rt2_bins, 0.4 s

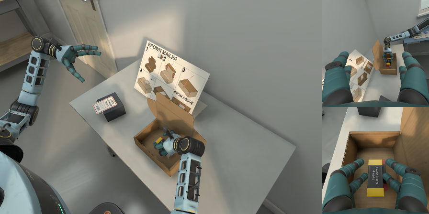R 542 -18 72, 0 71 -71, 100 0 0, 46, tips 19 -32 131, 19 30 131, -19 25 130, -19 -25 130. L 474 315 382, 35 -92 -16, -90 -29 -33, 112, tips 19 66 131, 19 -66 131, -19 -66 131, -19 66 131. Base. Camera 259 -343 852, 42 47 -77, 71 -71 -5

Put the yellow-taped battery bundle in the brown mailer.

0 128 128 127 128 128 128 136 128 128 128 128 128 128 128 134 129 128 122 129 128 128 128 128 128 128 0 128 128 128 128 128 128 128 128 128 128 128 128 128 128 128
